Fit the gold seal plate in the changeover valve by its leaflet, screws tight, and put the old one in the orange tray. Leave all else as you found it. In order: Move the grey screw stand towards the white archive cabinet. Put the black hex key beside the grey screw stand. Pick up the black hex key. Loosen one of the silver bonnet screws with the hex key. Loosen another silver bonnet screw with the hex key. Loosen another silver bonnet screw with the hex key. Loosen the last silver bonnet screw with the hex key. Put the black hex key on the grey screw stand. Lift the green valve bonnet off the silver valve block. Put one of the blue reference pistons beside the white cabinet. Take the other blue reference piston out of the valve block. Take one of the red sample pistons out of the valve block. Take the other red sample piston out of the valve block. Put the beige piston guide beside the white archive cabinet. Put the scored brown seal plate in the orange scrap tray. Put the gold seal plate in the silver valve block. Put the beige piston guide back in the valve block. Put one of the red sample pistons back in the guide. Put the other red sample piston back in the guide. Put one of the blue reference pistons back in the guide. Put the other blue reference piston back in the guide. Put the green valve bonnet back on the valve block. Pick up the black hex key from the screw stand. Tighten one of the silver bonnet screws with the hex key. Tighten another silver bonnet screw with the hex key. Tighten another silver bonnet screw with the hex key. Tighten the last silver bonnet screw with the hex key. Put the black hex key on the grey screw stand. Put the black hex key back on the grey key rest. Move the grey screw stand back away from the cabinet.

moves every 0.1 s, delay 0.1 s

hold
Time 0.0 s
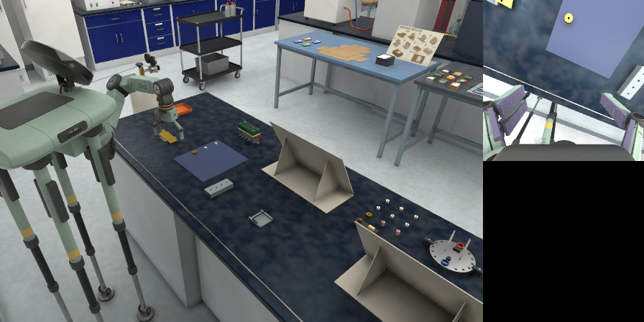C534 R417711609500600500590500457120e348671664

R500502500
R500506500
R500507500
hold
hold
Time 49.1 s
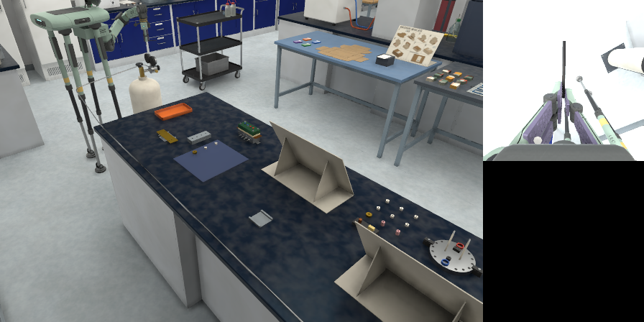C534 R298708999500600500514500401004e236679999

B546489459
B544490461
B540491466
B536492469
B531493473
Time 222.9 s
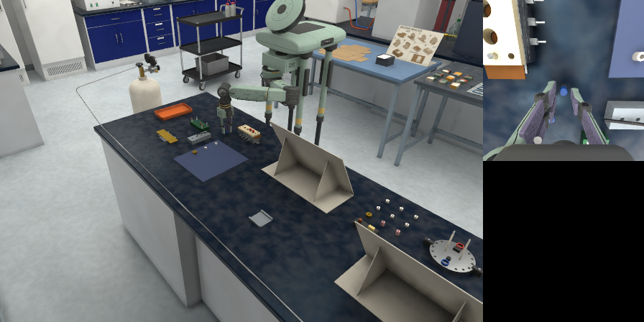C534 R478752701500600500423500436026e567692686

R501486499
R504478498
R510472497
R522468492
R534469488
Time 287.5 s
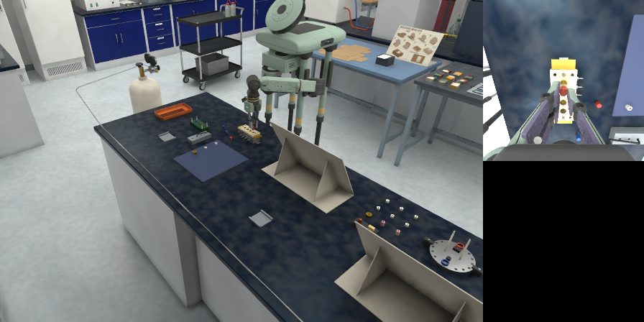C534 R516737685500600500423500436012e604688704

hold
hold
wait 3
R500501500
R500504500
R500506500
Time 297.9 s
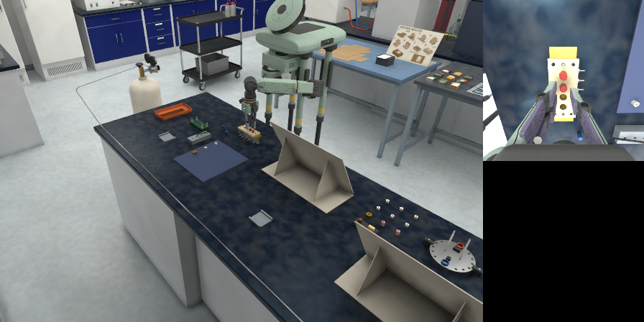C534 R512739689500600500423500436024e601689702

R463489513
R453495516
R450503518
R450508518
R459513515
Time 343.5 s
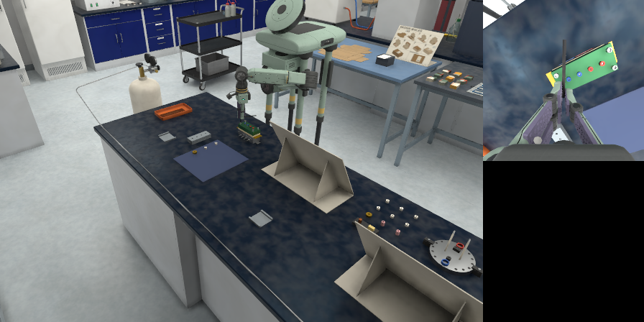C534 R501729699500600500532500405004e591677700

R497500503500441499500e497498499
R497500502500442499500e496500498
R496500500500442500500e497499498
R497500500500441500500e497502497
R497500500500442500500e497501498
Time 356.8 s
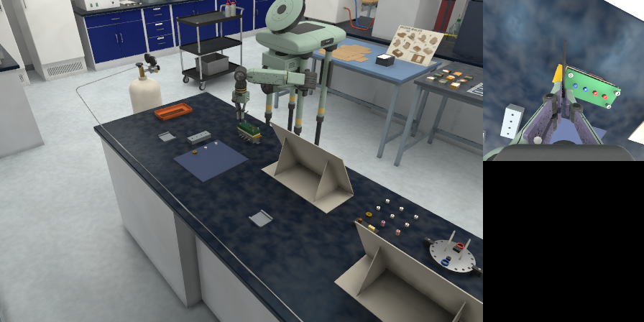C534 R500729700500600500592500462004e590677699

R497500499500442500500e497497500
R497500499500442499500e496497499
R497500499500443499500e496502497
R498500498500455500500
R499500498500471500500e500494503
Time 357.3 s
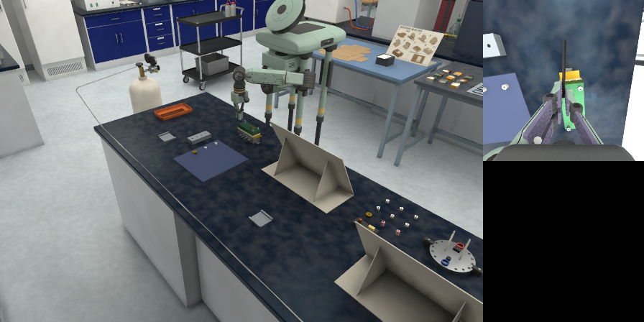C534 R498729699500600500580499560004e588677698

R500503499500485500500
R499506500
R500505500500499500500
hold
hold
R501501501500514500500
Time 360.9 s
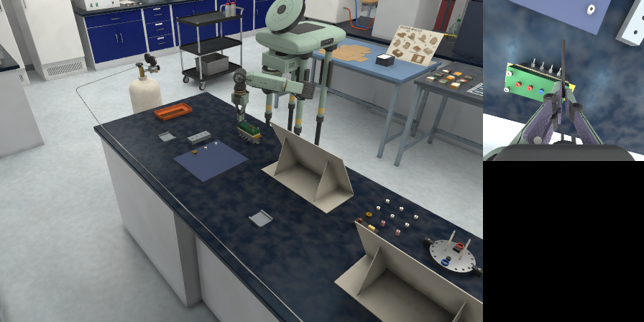C534 R499731696499600500411499546004e588688694

R500500500
hold
R500499500
R500495500
R500493500500491499500
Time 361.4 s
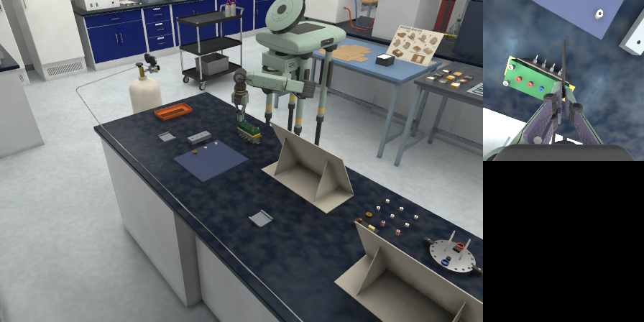C534 R499731696499600500408499540004e588687695

R502493500500469499500
R503495500500450500500
R505495499500442500500
R506496499500441500500e508485511
R508498499500442500500e509496507
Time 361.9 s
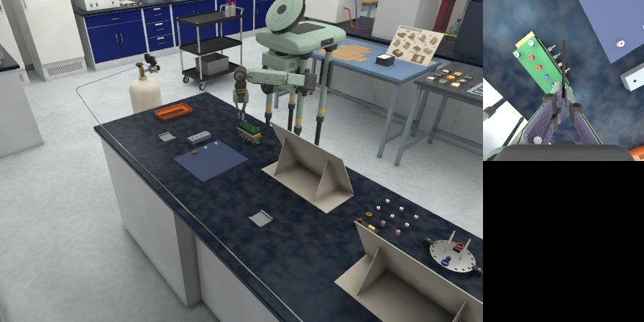C534 R500728696501600500402501479004e590677699

R510500498500441500500e511498507
R512500496500440500500e512500507
R514500495500440500500e513499509
R515500494500442500500e513503508
R516500493500442499500e513501509
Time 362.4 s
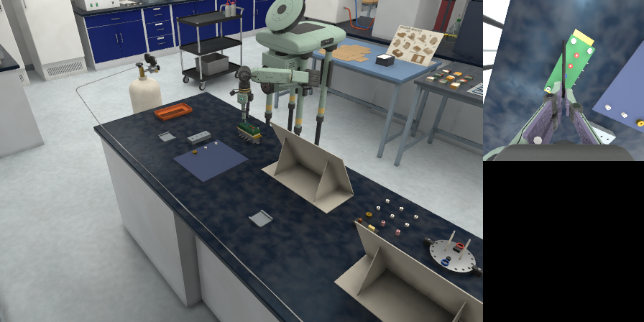C534 R506727695500600500473500404004e595676703

R516500492500441499500e513502508
R515500491499441499500e512497510
R514500491499441500500e511498510
R514500491500441500500e510501508
R512499491500441500500e509499508
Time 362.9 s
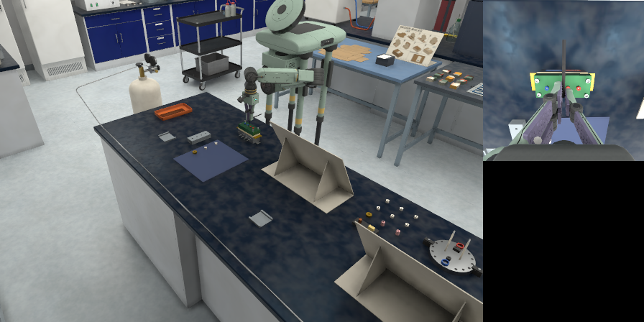C534 R514727690500600500572500430004e602676708

R511500491500441499500e507501505
R509500492500442499500e505499505
R507500492500440500500e504501503
R504500493499440500500e502500502
R502500495499442500500e500499501
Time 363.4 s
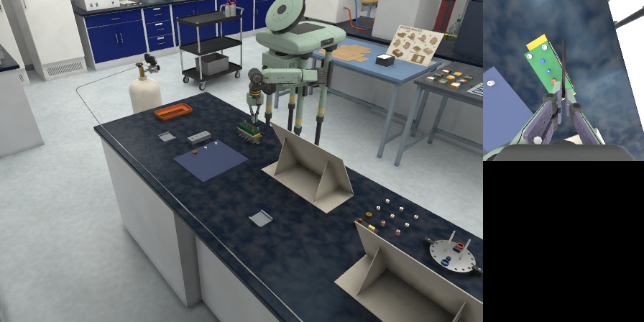C534 R519727686500600500595500531004e606676711

R500500496500441500500e499502498
R500500496500441500500e498499499
R500501496500441500500e498499499
R500501497500450500500e499494502
R500500499500472500500
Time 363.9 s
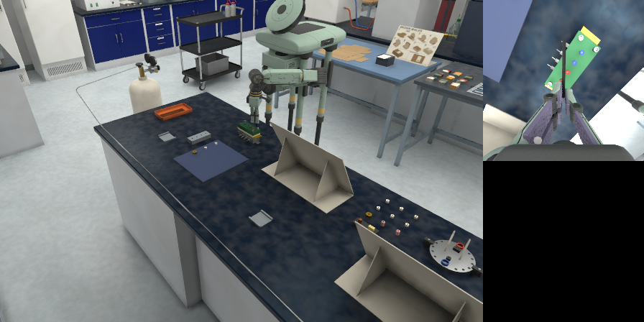C534 R520727683500600500517500598004e605676711

hold
R500500500
hold
hold
R503501499
R507501498501500501500
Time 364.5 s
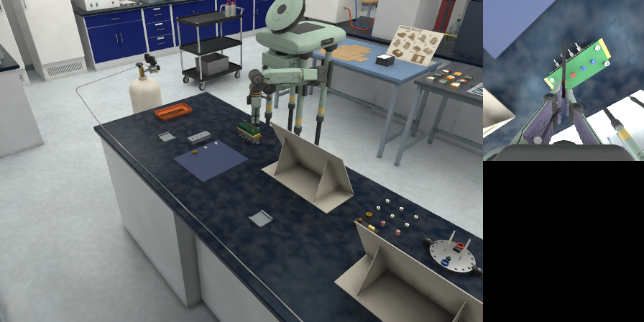C534 R520727683500600500493500600004e605674712

R507502498
R504503498500500500500
R501505499
R500506500
hold
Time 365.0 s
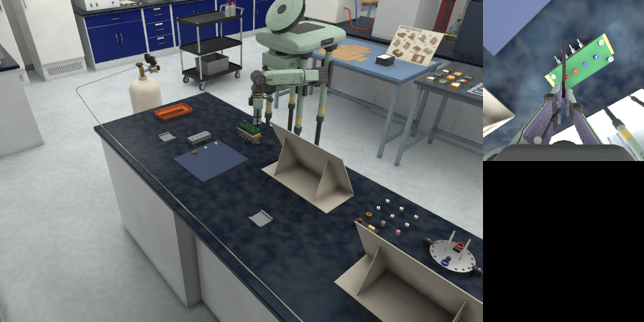C534 R522729682500600500493500600004e607676713

hold
hold
R500500501500513500500
R500500502500529500500
R501500503500544500500
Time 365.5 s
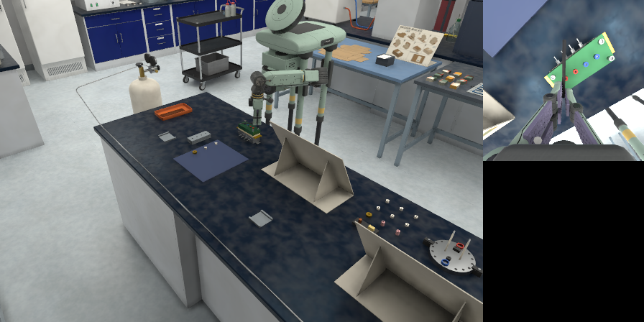C534 R522730682500600500500500600004e607677712

R501500503500554500500e502528489
R502500503500559500500e502522492
R502500503501561500500e502511497
R503500502501560500500e504500503
R503500502500561500500e503502502
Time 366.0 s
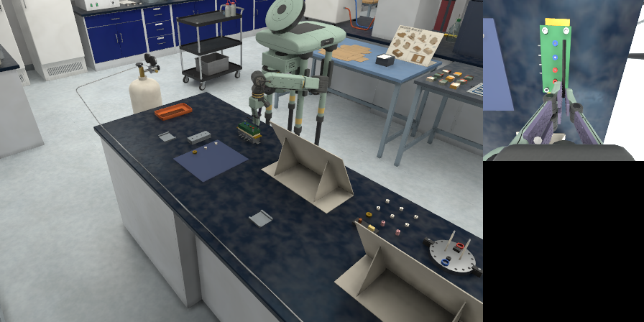C534 R523730684500600500582500558004e608686709

R503500501500560500500e504500503
R504500500501561500500e503496504
R504500499501561500500e504500503
R503500499500560500500e503499503
R503500498500562500500e501502500
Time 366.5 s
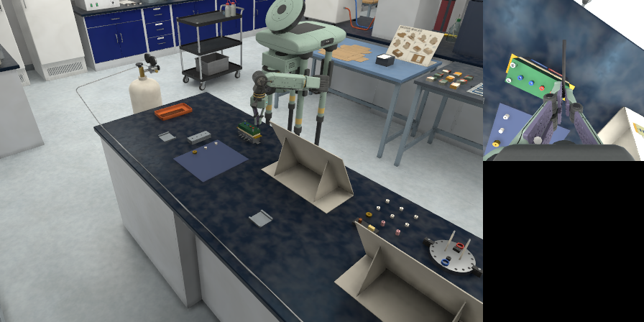C534 R525730684500600501588500453004e609686710

R502501498500562500500e501500501
R501501497500562500500e500500500
R501500497500561500500e500501499
R500500497500561500500e499498500
R499500497500561500500e499501498
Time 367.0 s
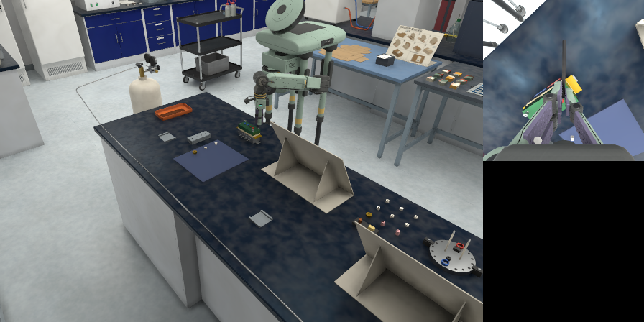C534 R526730683500600500496500400004e610687710

R498500497500562500500e498498499
R498500498500560500500e497503496
R497500498500561500500e498500498
R497500499500561500500e498499498
R497500500501561500500e498499498
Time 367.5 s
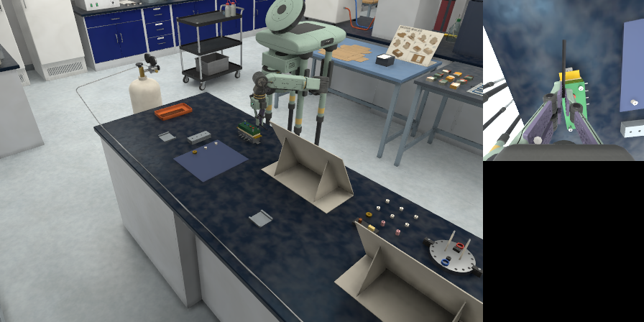C534 R525730681500600500405500469004e608686709

R497500501500561501500e498503497
R497500502500561501500e498501498
R497500502500558500500
R498500502500546500500
R499500502501531500500e498510495
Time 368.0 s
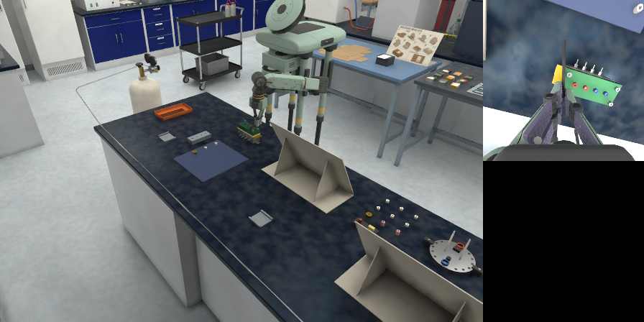C534 R523730681500600500422500563004e608688708

R499498501
R500495501500498500500
R501495500500475500500
R502497499500453500500
R503500498500444500500
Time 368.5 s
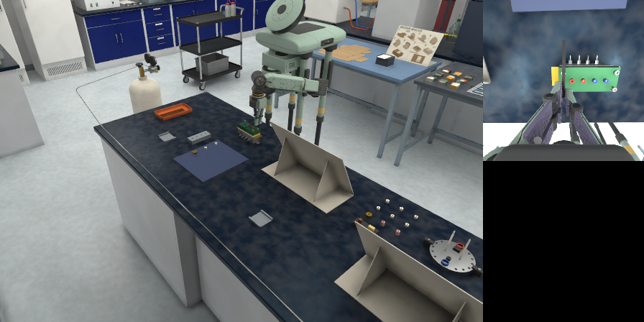C534 R523729681500600500430500572004e607688707

R504500499500442500500
R504500500500441500500e503481512
R504500500500441500500
R503500501500442500500e502492507
R503500502500441500500e502497504
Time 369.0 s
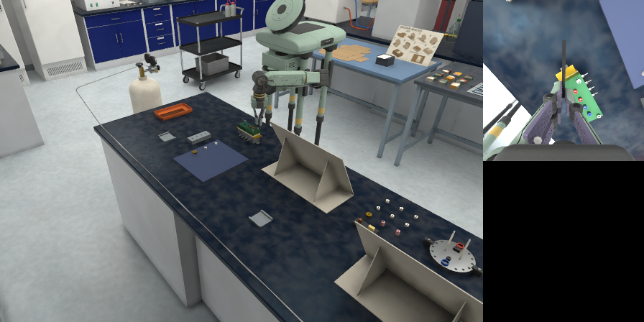C534 R525729681500600500403500476004e608678713

R502500503500441500500e502500502
R502499503501442500500e502504500
R501500503500443500500e501501501
R500500503500442500500e501500501
R499500503500441500500e500498501
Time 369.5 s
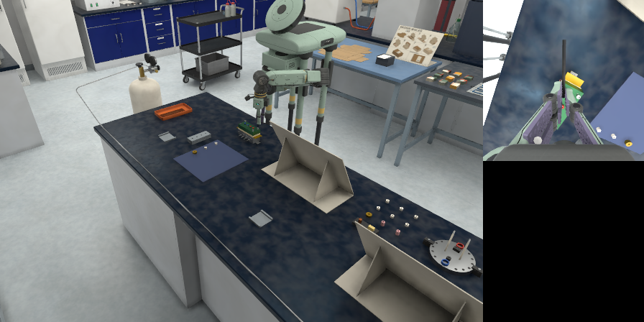C534 R526729682500600500474500403004e610678715

R499500503500442500500e499498501
R499500503500441499500e499502498
R498499503500441500500e499500499
R497500502500441500500e499498500
R497500501501443500500e498502497
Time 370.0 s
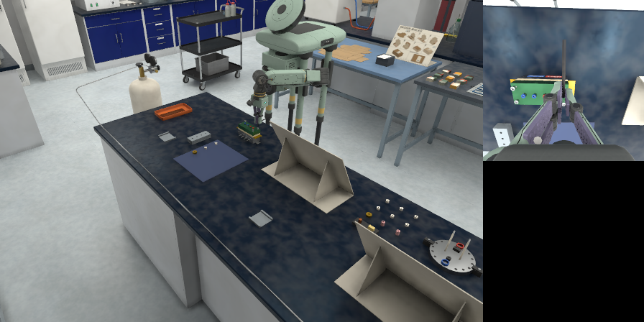C534 R525729684500600500580500440004e609677715

R497500501501442500500e497499498
R497500500500441500500e497499498
R497500499500442499500e497503495
R497500499500442500500e497499498
R497500498500442500500e498499498
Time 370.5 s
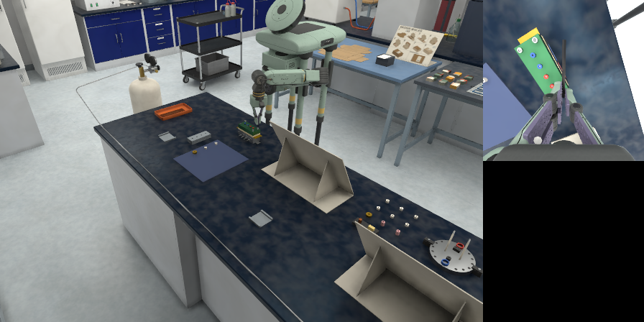C534 R523729684500600500595500531004e608677713

R498500498500443500500e497496500
R499500497500456500500e498497500
R499500498500470500500
R499503499500485500500
R500506500
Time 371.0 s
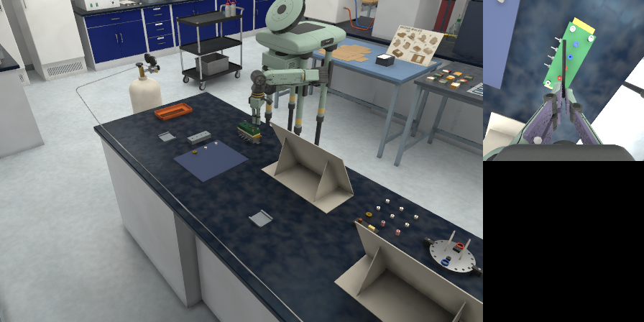C534 R522729683500600500538500593004e607675713

hold
hold
hold
R500501501501513500500
R501501502501529500500
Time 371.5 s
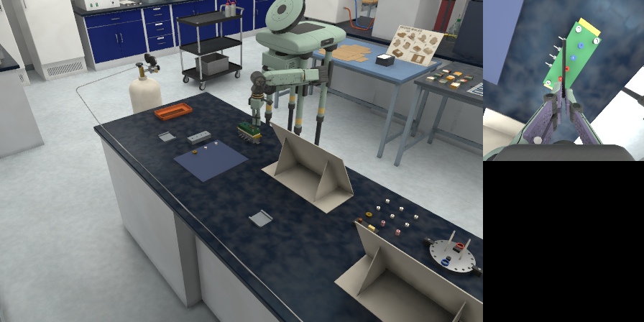C534 R522730683500600500536500593004e607675714

R501501503500544500500e503524490
R502501503500555500500
R503501502501560500500
R503501502501562501500e502513497
R503501501501561501500e503502502
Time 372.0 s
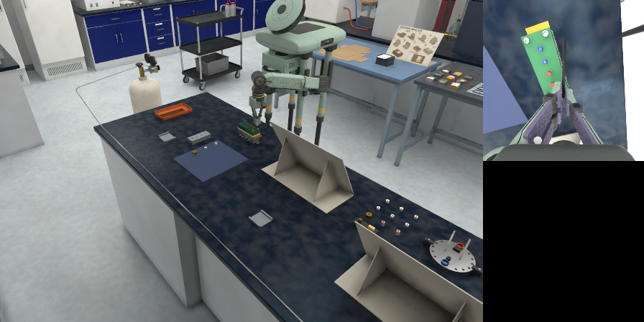C534 R523730684500600500596500530004e608686709

R503501500500562500500e503502502
R503501500500561500500e502501502
R503501499500560500500e502503501
R503501498500561500500e501500501
R502501497501562500500e501501500
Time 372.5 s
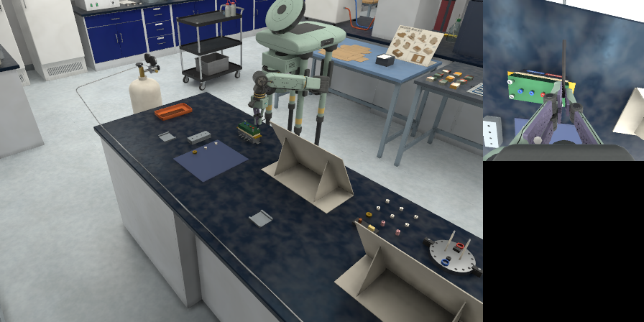C534 R525730684500600500569500427004e610687710

R501501497501562500500e500500500
R501501497500561500500e499499500
R500501497500561500500e499499499
R499501497500562500500e499496500
R498501497500561500500e498502497
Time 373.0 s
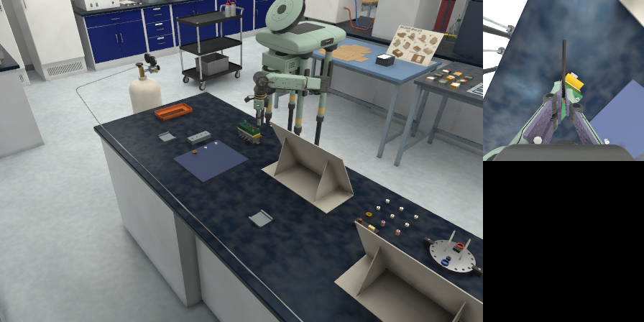C534 R526730682500600500464500407004e610687710

R498501498500561500500e498501498
R497501498500561500500e498499498
R497501499500561501500e498501498
R496501500500561501500e497497499
R496501501500562500500e497501497
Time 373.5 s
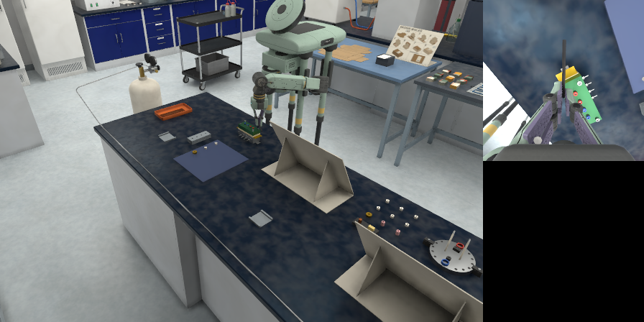C534 R524730681500600500400500492004e609687709

R496501502500560500500e498500498
R497501502500559500500e498504497
R498501502501545500500
R499500502501531500500
R499498501501514501500
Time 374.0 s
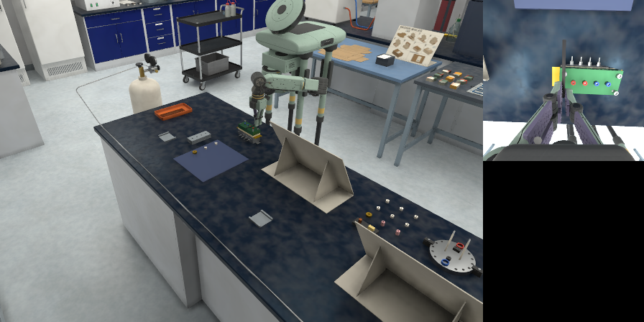C534 R523730681500600500437500577004e607688707

R500495501500499501500
R501495500500474500500e501483507
R502498499500453499500
R504500498500444500500e503481511
R504500499500443500500e503486510
